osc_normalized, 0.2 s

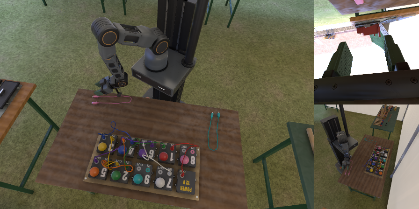R 370 -233 95, 50 -70 -50, 81 58 0, 56. Base. Camera 785 444 1058, -46 -27 -84, -54 84 3

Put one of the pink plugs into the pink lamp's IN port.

[0.023, -0.041, -0.100, -0.001, -0.004, 0.002, 0.43, 0.000, 0.000, 0.000]
